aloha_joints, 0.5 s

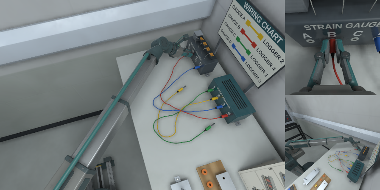R joints 45 89 249 251 132 54 63, 729 -865 53, -1 -83 -55, -100 2 0, 13. Torso joints 600. Base. Camera 159 -437 804, 45 -10 -89, -28 -96 -4
[0.781, 1.559, 0.249, 0.251, 2.308, 0.947, 1.096, 0.13, 0.600, 0.000, 0.000, 0.000]

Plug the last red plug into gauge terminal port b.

[0.779, 1.559, 0.248, 0.251, 2.303, 0.955, 1.104, 0.41, 0.600, 0.000, 0.000, 0.001]
